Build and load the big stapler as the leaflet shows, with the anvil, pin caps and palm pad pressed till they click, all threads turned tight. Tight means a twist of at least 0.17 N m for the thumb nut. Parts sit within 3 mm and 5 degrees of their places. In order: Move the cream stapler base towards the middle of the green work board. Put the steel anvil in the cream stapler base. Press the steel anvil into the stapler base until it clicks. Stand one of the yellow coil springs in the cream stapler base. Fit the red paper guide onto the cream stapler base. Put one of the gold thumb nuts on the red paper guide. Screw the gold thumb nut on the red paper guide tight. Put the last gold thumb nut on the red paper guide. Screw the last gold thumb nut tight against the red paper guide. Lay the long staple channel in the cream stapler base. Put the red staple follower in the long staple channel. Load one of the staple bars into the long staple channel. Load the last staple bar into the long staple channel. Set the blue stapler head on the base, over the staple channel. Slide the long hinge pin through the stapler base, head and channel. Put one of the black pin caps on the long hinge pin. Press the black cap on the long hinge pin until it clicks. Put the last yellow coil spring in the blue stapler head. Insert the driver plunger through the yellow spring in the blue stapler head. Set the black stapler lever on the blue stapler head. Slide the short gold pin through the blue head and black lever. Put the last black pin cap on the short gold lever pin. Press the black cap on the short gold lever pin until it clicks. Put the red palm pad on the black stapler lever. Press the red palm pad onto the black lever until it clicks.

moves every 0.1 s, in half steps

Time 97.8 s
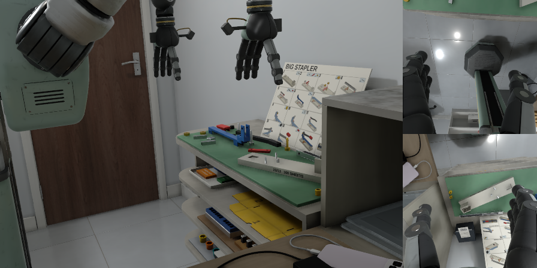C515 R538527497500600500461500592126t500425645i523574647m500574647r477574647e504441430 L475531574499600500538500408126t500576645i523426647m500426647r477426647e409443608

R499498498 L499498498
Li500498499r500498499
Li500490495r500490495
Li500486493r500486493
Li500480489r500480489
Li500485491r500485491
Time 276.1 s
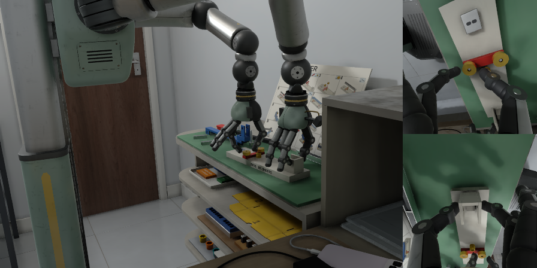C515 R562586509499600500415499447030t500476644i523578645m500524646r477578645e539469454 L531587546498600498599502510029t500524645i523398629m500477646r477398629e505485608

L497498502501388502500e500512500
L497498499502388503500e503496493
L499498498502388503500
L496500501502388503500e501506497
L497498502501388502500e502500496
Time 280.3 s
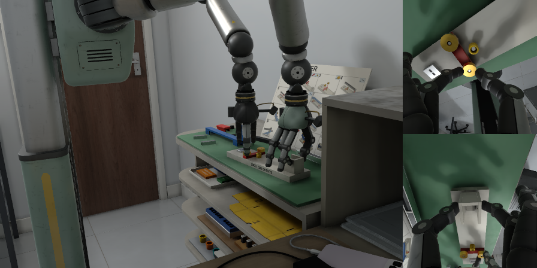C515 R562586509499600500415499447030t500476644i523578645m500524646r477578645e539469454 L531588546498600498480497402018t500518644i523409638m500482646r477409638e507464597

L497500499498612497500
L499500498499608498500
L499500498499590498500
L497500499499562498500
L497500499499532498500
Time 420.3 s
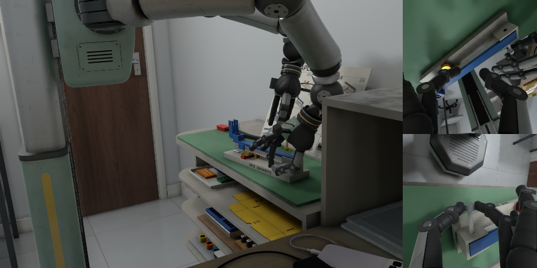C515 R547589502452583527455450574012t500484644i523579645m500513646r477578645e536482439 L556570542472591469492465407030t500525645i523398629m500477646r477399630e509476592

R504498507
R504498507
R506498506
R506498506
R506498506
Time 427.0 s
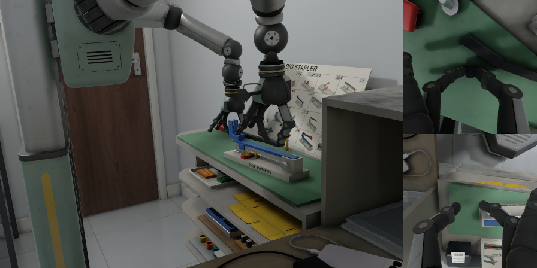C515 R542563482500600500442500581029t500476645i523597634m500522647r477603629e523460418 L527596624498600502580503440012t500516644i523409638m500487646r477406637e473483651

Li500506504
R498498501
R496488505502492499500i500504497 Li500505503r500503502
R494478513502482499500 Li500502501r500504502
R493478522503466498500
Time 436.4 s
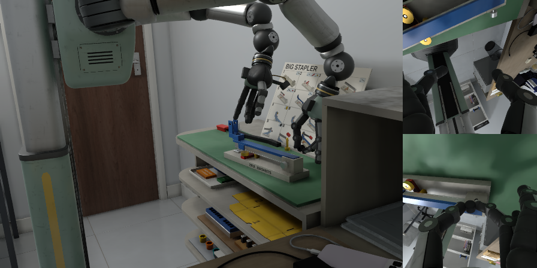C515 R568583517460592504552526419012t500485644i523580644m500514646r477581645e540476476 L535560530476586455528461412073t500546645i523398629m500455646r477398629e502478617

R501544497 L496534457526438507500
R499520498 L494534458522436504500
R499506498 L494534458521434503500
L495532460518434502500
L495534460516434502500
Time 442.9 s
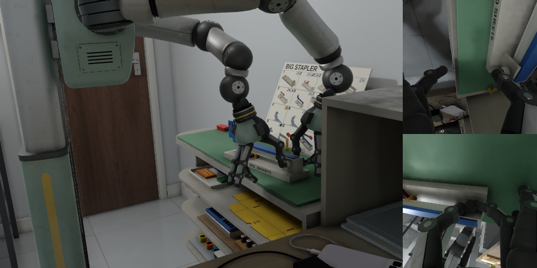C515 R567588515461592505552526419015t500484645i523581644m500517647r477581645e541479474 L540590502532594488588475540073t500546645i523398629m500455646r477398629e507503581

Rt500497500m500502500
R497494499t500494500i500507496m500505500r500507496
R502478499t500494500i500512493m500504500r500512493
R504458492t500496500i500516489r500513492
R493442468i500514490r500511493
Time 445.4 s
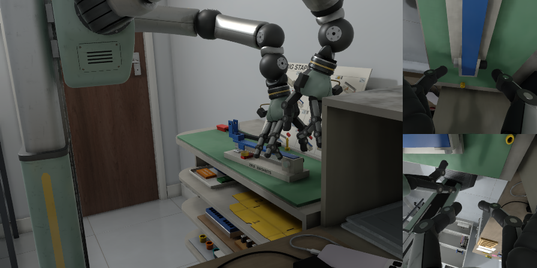C515 R555560485461592505552526419026t500477645i523602629m500521647r477598634e532455438 L558581513515597479585498553073t500546645i523398629m500455646r477398629e509494588

hold
hold
Rr500512488 L500504500
Rr500512487 L500512500
Rr500513487 L500520500498500501500
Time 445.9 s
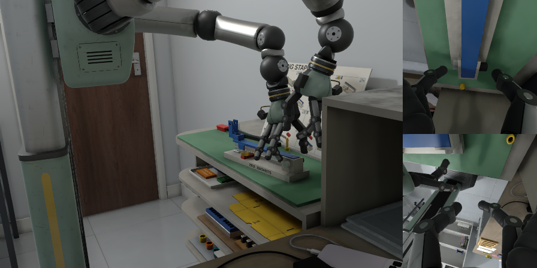C515 R555560485461592505552526419026t500477645i523602629m500521647r477598633e532456438 L558583513515597479585499553073t500546645i523398629m500455646r477398629e509494587

Rr500513486 L499524498
Rr500513485 L499520498
Rr500513485 L499514498
Rr500514484
Rr500514484
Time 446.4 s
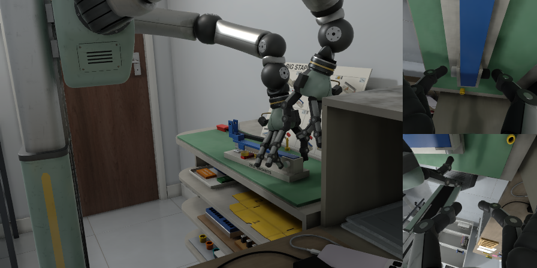C515 R555560486461592505552527419026t500477645i523602629m500521647r477599633e532456438 L559588512514597478585499553073t500546645i523398629m500455646r477398629e508497586

Rr500514483
Rr500515483
Rr500515483 Lt500498500m500502500
Rr500514483 Lt500495500m500506500
Rr500514483 Lt500491500m500509500
Rr500514483 Lt500489500m500511500
Rr500514483 Lt500496500m500506500
Rr500514483 Lt500485498i500503503m500523496r500504503
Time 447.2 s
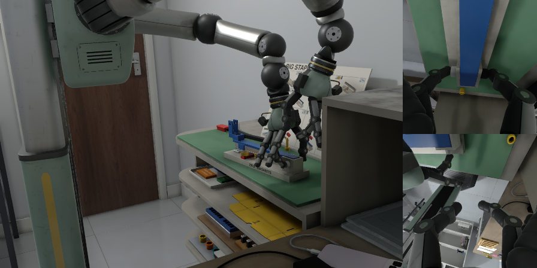C515 R555560486461592505552527419026t500477645i523602629m500521647r477599632e532456438 L559587512514597478585499553058t500539645i523398629m500463646r477398629e508497586

Rr500514483 Lt500472492i500505504m500542485r500506505
Rr500514483 Lt500462487i500506505m500553474r500506505
Rr500514483 Lt500463486i500506505r500506505
Rr500514483 Lt500461485i500506505m500554472r500506505
Rr500514483 Li500507505r500507505
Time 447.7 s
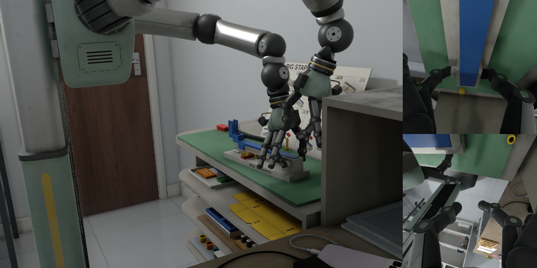C515 R555560486461592505552527419026t500477645i523602629m500521647r477599632e532456438 L559588512514597478585499553053t500536644i523405635m500465646r477406636e508497586

Rr500514483 Lt500462486i500507504r500507504
Rr500514483 Li500507504r500506504
Rr500514483 Li500507504r500507504
Rr500514483 Li500507504r500507504
Rr500514483 Li500507504r500504502
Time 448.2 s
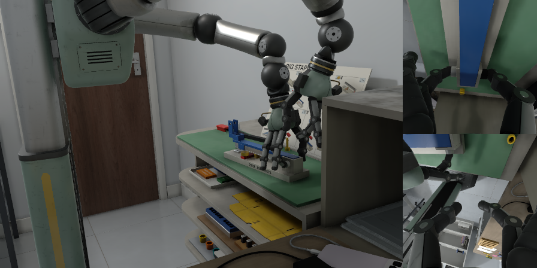C515 R555560486461592505551527419026t500477645i523602629m500521647r477599632e532456438 L559587512514597478585499553053t500536644i523416642m500465646r477416643e508497586

Rr500514483 Li500507503r500503501
Rr500514483 Lr500503501
Rr500514483 Lr500503501
Rr500514483 Lr500503501
Rr500514483
Rr500514483
Rr500514483 Lt500467489m500548478
Rr500514483 Lt500486497m500522495
Rr500514483 Lt500501500m500500501
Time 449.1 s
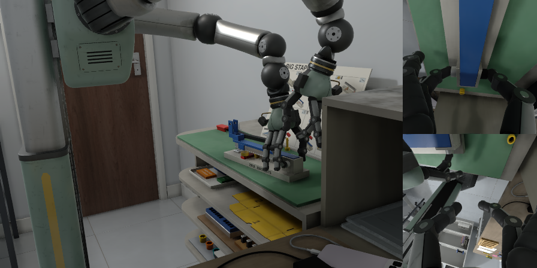C515 R555560486461592505551527419026t500477645i523602629m500521647r477599632e532456438 L559587512514597478585499553054t500536644i523423645m500465646r477422645e508497586

Rr500514483
Rr500514483 Lm500500499
Rr500514483 L498500501t500500499m500500499
Rr500514483 Lt500501500i500498499m500499500r500498499
Rr500514483 Lt500506500i500493497m500495500r500493497
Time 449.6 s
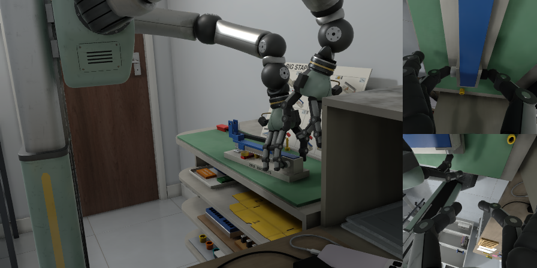C515 R555560486461592505551527419026t500477645i523602629m500521647r477599632e532456438 L559588512514597478585499553059t500539644i523422644m500462646r477421644e508497586

Rr500514483 Lt500507501i500487493m500494500r500487493
Rr500514483 Li500486492m500496500r500486492
Rr500514483 Lt500502501i500487491m500499500r500487491
Rr500514483 Li500489493r500489492
Rr500514483 Li500492494r500491493
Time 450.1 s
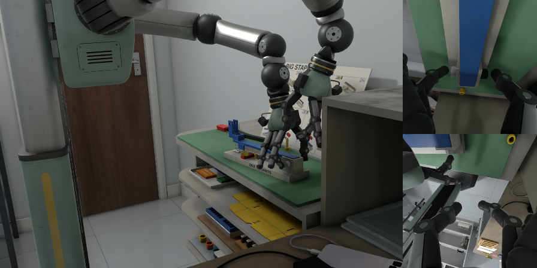C515 R555560486461592505552527419026t500477645i523602629m500521647r477599632e532456438 L559588512514597478585499553069t500545645i523402633m500457646r477403633e508497586

R501496497r500514483 L498496501i500494495
R493486493r500514483 L497482502r500496497
R478474486r500514483 L495462503i500496496
R452476472r500514483 L492436506i500496496
R425488459r500514483e466488438 L490414507i500493494
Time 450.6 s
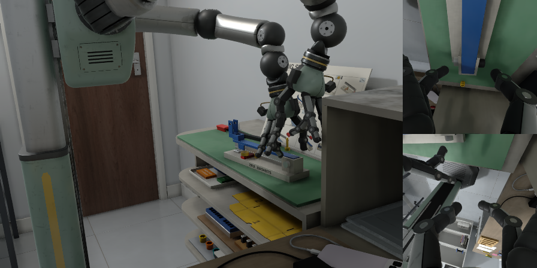C515 R551557483461592505552527419026t500477645i523602629m500521647r477605626e529454432 L558580513514597478585499553069t500544645i523402633m500458646r477397629e509493588

R407494451496504498500r500504495 L478412532
R405494450494512499500i500499501r500496504 L463422563i500496496
R429496466486530497500i500501500r500494506 L454436590501500502500i500499499e486446591
R464498486477550494500 L449454601505500504500
R485498496473562492500 L447472605508500504500i500497497e472432581
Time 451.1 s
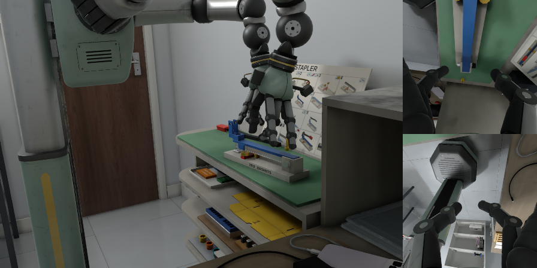C515 R532556472465594504533516407026t500477645i523603629m500521647r477601630e519454414 L549561530514597480585499553069t500544645i523399631m500458646r477397629e505481608

R492498496473566492500 L444486604509500506500i500497497e466426575
R494496492474568491500r500502498e492500491 L442490604510500508500e463448570
R494498494476568489500 L440494605510500508500e460474570
R496498498478568488500 L441498606510500508500e457466562
R497498499479568490500 L443498605510500508500e453464560
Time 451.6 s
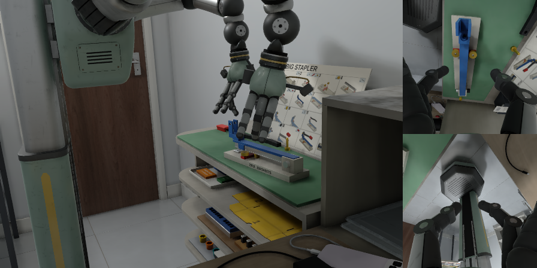C515 R531556470476597500466492406026t500477645i523603629m500521647r477599632e516456411 L532559561508599490585499553069t500544645i523399631m500458646r477397629e494467628

R499498498481570489500 L444498607512500507500e450480562
R501500497482568488500 L444500604512500507500e448484559
R502498499484568487500 L444500604509500506500e440468554
R503498501484570487500 L444498607509500506500e434474556
R503498501487568487500 L443500603508500504500e433494554
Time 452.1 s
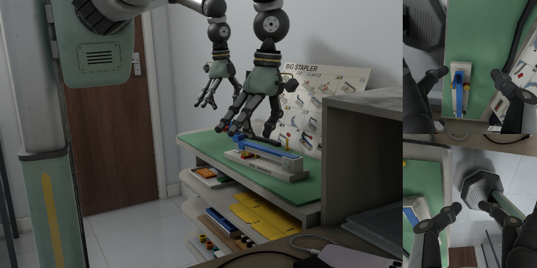C515 R532556470487599497416487448026t500477645i523603629m500521647r477599632e515456410 L517559589503600498585499553069t500544645i523399631m500458646r477397629e478460645

R504498499488568486500 L443504603508500504500e426506559
R504498499490570485500 L449502596e421508555
R504500499492570484500 L454502583e424510545
R504500499493570486500 L466506561
R506500501494570484500 L476510540
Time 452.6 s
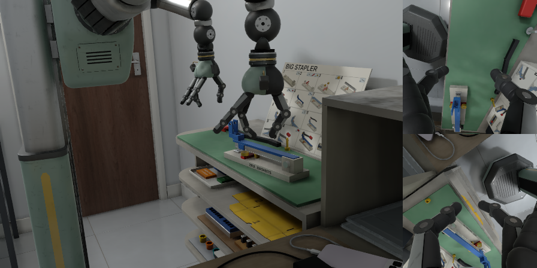C515 R534556470497600494401498511026t500477645i523603629m500521647r477599632e515457410 L505561611501600500585499553069t500544645i523399631m500458646r477397629e457463659

R508500502496570483500 L489508519
R510500501499570484500
R509500499499570484500e507498507
R507500500501570483500e508492512
R508500502502570482500
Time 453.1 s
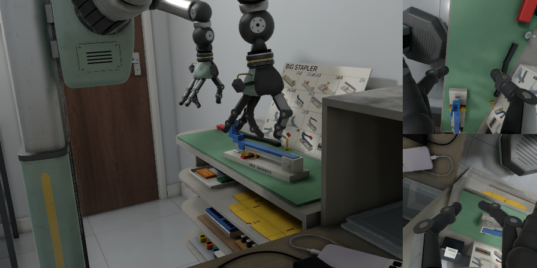C515 R537556470508599491429512569026t500477645i523603629m500521647r477599632e516456411 L505562612501600501585499553069t500544645i523399631m500458646r477397629e455464660

R509500503502570482500
R509502503505568482500
R511502502507568481500
R511500502508568480500e510496515
R511500505510568479500e512494518
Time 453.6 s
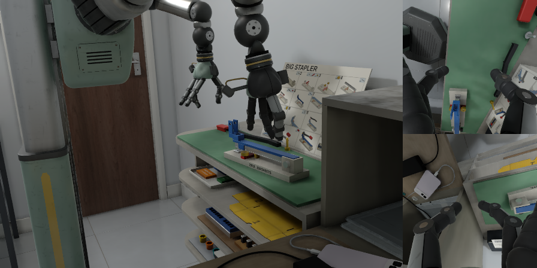C515 R541557471518598487488515598026t500477645i523603629m500521647r477599632e519456414 L505562612501600501585499553069t500544645i523399631m500458646r477397629e455464660

R513502506512568478500e513498516
R513502506513568479500e514500517
R516502506514568478500e515500519
R520502508514566478500e518502524
R539508515512554482500e523504531
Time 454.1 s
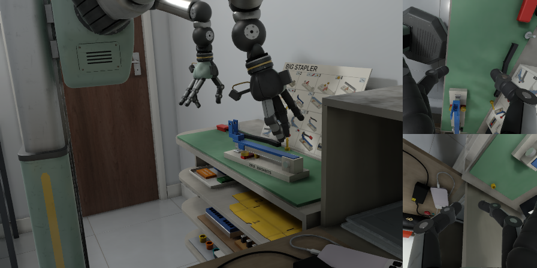C515 R546558473528595484549500587026t500477645i523603629m500521647r477599632e523456419 L505562612501600501585499553069t500544645i523399631m500458646r477397629e455464660

R562514524510536486500e526508536
R587520533506520494500e532512548
R600528539e535516553
R589552537502500499500e535530553
R569576528e534546552
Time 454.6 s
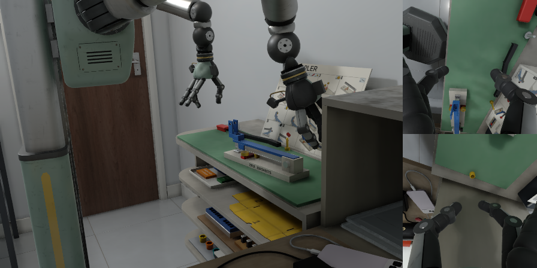C515 R568566481530594483560495580026t500477645i523603629m500521647r477599632e531460432 L505562613501600501585499553069t500544645i523399631m500458646r477397629e455464660

R542588513e527564533
R522588500e517572515
R510570493e509562503
R506550494e505536504
R502524496e504516507
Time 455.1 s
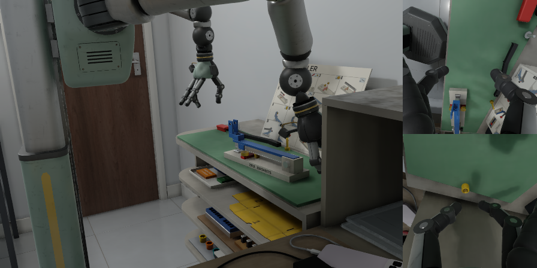C515 R575587482530594484559495580026t500477645i523603629m500521647r477599632e535475437 L505562612501600501585499553069t500544645i523399631m500458646r477397629e455463660

R499508498e501508502
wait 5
L499498498
hold
hold
R494506499
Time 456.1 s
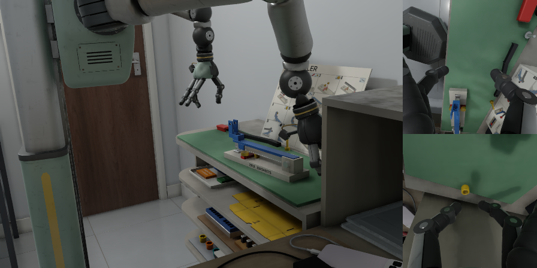C515 R575587482531594484559495580026t500477645i523603629m500521647r477599632e535475437 L505562612501600501585499553069t500544645i523399631m500458646r477397629e455464660

R492514498
R491520497
R491524497e499524498
R493526497e499530498
R496526498e501532497
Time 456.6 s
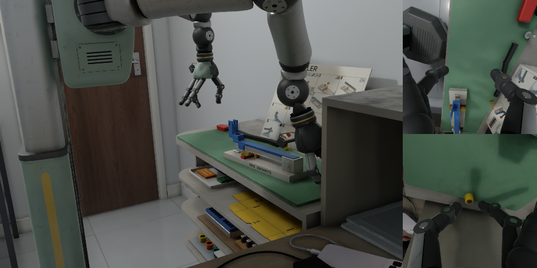C515 R574593482531594484559495580026t500477645i523603629m500521647r477599632e535480437 L505562612501600501585499553069t500544645i523399631m500458646r477397629e455464660

R499520498
R497514499
R498506501
hold
hold
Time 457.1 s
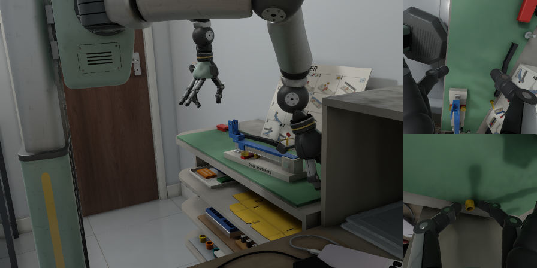C515 R574597482531594484559495580026t500477645i523603629m500521647r477599632e535483437 L505562612501600501585499553069t500544645i523399631m500458646r477397629e455464660

R499498498t500503500m500496500
R499496498t500504500m500495500
Rm500495500
R497496499t500504500m500495500
Rt500504501m500495500
Rt500504501m500495500
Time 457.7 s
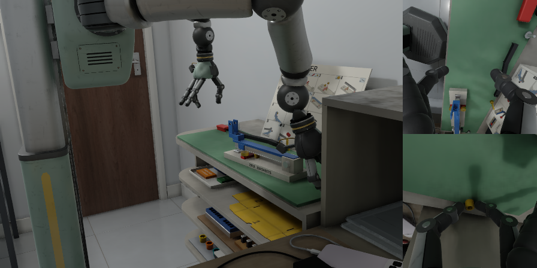C515 R574596482531594484559495580015t500482645i523603629m500515647r477599632e535483436 L505562612501600501585499553069t500544645i523399631m500458646r477397629e455464660

Rt500504500m500495500
Rt500501499m500498499
Rt500504498i500497502m500493497r500502498
Rt500506497i500494505m500490495r500498501
Rt500506498i500494505m500491496r500495504
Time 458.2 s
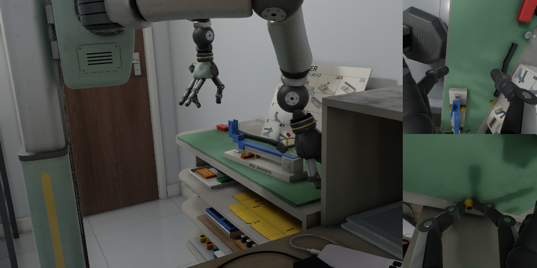C515 R574596482531594484559495580011t500484645i523600631m500512646r477597634e535483436 L505562612501600501585499553069t500544645i523399631m500458646r477397629e455464660

Ri500494505r500495504
Ri500494505r500497502
Ri500493505r500498501
Ri500493504
R499500498t500506498i500493504
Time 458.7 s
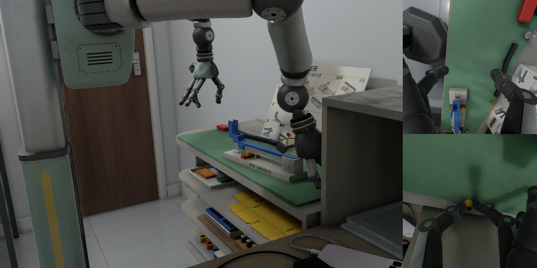C515 R574596482531594484559495580010t500484645i523590639m500512646r477587641e535483436 L505562612501600501585499553069t500544645i523399631m500458646r477397629e455464660

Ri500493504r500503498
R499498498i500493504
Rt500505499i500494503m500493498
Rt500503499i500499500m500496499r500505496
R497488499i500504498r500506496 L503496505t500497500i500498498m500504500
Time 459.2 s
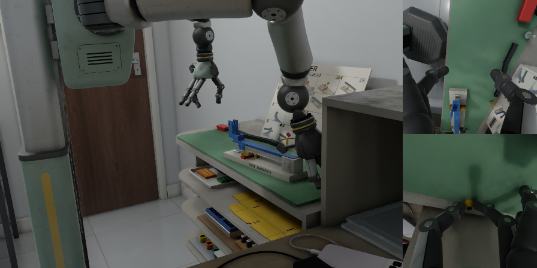C515 R574596481531594484559495580011t500484645i523582643m500513647r477588641e535483436 L505562612501600501585499553069t500544645i523399631m500458646r477397629e455464660

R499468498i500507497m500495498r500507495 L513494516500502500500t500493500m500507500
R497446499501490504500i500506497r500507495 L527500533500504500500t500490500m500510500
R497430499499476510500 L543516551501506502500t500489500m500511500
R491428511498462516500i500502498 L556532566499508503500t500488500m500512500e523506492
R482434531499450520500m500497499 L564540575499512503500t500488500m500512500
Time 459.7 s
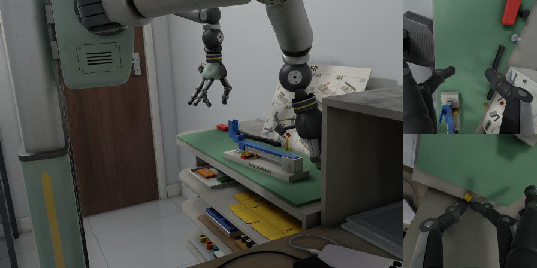C515 R573584482528595487549497587005t500486644i523589640m500509645r477593637e533475431 L512564621500600501587500550048t500534645i523400631m500468647r477397629e457465659

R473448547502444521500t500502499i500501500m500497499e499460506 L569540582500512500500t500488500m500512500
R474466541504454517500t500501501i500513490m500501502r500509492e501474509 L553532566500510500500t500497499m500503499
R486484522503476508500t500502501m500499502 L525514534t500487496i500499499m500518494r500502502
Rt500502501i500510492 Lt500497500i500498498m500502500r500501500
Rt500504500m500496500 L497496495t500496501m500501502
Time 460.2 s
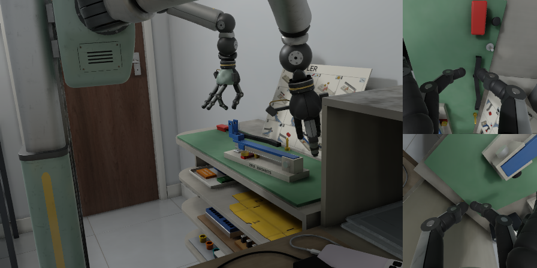C515 R568575491518598497515500599001t500488645i523601630m500507647r477598633e533469431 L525572636498600500590502543015t500519644i523401632m500487644r477398630e462467657

Rt500504500 Lt500494498i500498498m500508498
Rt500504500 Lt500501501i500497497m500498501
Rt500504500m500498500r500503498 Lt500500501i500496496m500498501r500498498
R503496498499506498500t500501500m500501500 Li500496496
R512490492499512498500t500494500m500507500r500504496 Lr500498498
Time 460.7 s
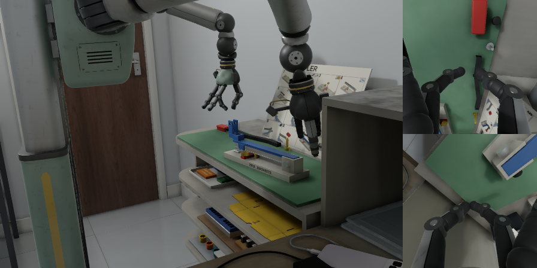C515 R569575490518598496517500599000t500492645i523603629m500507647r477600632e533469432 L525572636499600500590501543017t500519645i523401632m500484646r477403634e462467657

R521498488498524497500t500487500m500513499 Lm500499500
R529512483496538493500t500487500m500513500r500502498
R536522481494550492500m500509500
R538522482495556489500
R537524480494558484500
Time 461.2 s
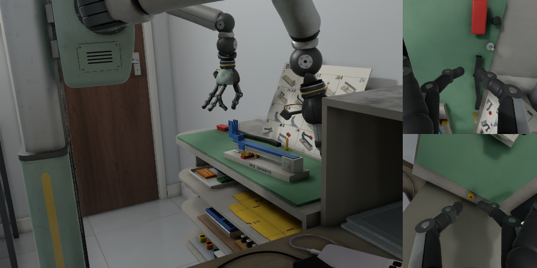C515 R577578486521597485552502586024t500479645i523603629m500520647r477603629e536473438 L525572636499600500590501543018t500519645i523401633m500483646r477405635e462467657

R537524480495560482500e517522547
R534524480496554483500e514524543
R531526482497544485500e513528537
R524528486499530488500e510526529
R513530491500514493500
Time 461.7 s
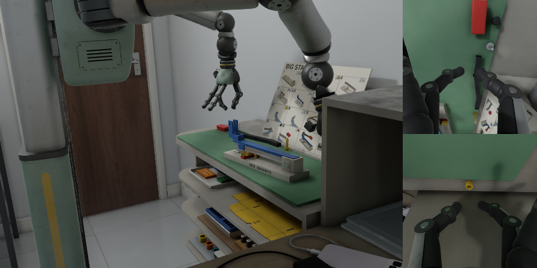C515 R586584482524593472583495556025t500478645i523603629m500521647r477603629e539479447 L525571636499600500590501543018t500519645i523401633m500483646r477405635e462466657

R504522495
hold
hold
R497508499
R497518499
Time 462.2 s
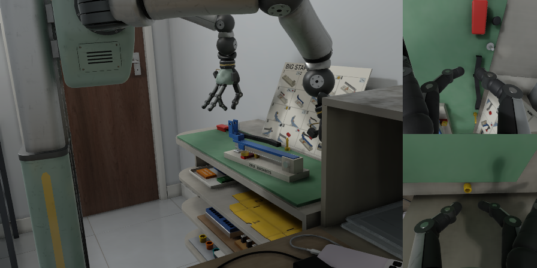C515 R588589481525593472584494553025t500478645i523603629m500521647r477603629e539481448 L525572636499600500590501543018t500519645i523401633m500483646r477405635e462467657

R497524499
R497528499
R497530499
R497528499
R499522498
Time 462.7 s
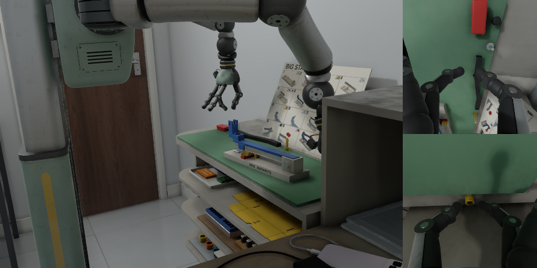C515 R587597481525593471584494553025t500478645i523603629m500521647r477603629e539486450 L525572636499600500590501543018t500519645i523401633m500483646r477405635e462467657

R499518498
hold
hold
R499502498
Rt500499500
Rt500502500m500497500
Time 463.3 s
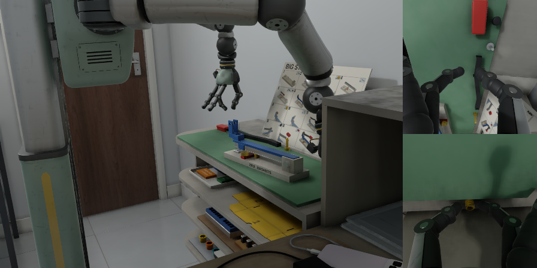C515 R587599481525593471584494554025t500478645i523603629m500521647r477603629e539488451 L525572636499600500590501543018t500519645i523401633m500483646r477405635e462467657

R497498499t500505500m500494500
R497496499
R499496498t500505500m500494500
Rt500505500m500494500
Rt500505500m500494500
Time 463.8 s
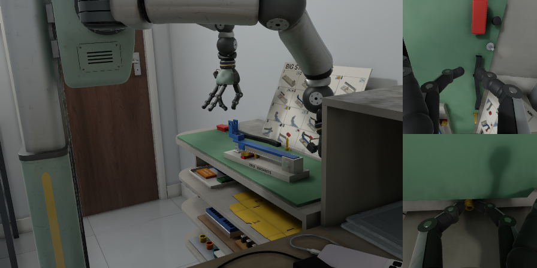C515 R587599481525593472584494554012t500484645i523603629m500514647r477603629e539487450 L525572636499600500590501543018t500519645i523401633m500483646r477405635e462467657

Rt500501500m500497499
Rt500503498i500499501m500493496r500498502
Rt500506497i500495504m500488494r500494505
Rt500507497i500492506m500489495
Rt500508497m500490496r500494505
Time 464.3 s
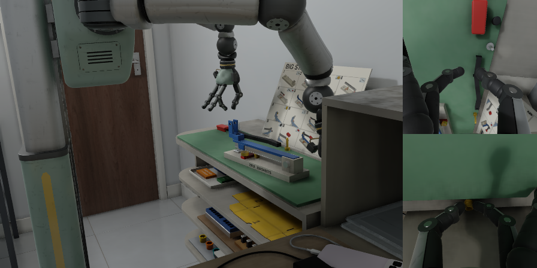C515 R587598481525593472584494554010t500484645i523598633m500512646r477598633e539487450 L525572636499600500590501543018t500519645i523401633m500483646r477405635e462467657

Ri500494505r500494505
Ri500493504r500494505
Rt500505498i500495503m500492497r500496503
Rt500502499i500501499m500497499r500501499
Rt500499500i500505496m500501500r500504497
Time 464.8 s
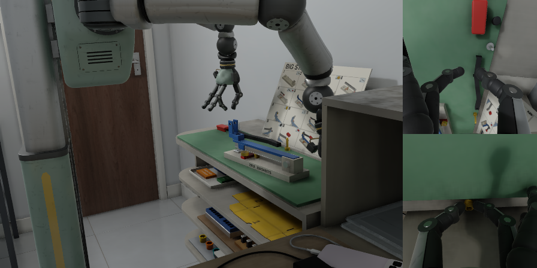C515 R587598481525593472584494554011t500484645i523592637m500512647r477593637e539487450 L525572636499600500590501543018t500519645i523401633m500483646r477405635e462467657

hold
Rt500499500m500501500
Rt500499500
R499498498t500497500i500501500m500502500
R499498496t500498500
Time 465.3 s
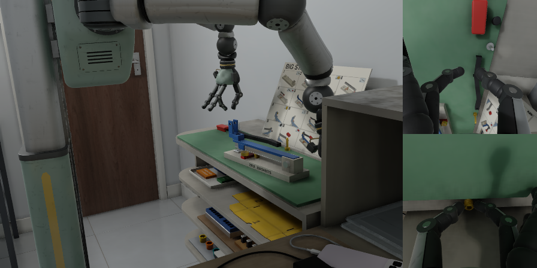C515 R587598481525593472584494554016t500481645i523595635m500515647r477597634e539487450 L525572636499600500590501543018t500519645i523401633m500483646r477405635e462467657

R501500494i500502499m500502500r500501499
R501500494i500504497m500502500r500503497
Ri500505496m500502500r500505496
Ri500505496r500505496
hold
Ri500502498r500501499
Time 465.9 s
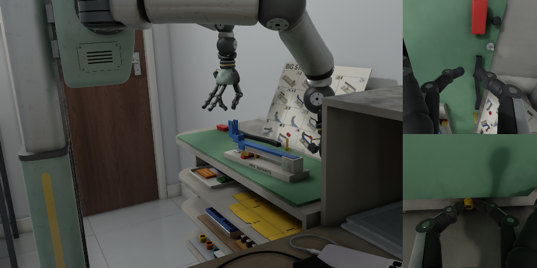C515 R588599480525593472584494554019t500481645i523601630m500517647r477602630e539487450 L525572636499600500590501543018t500519645i523401633m500483646r477405635e462467657

R497500499
R497502499i500501499
Rr500502498
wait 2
R499500498t500503500m500496500r500502498
R499498498t500504500m500495500
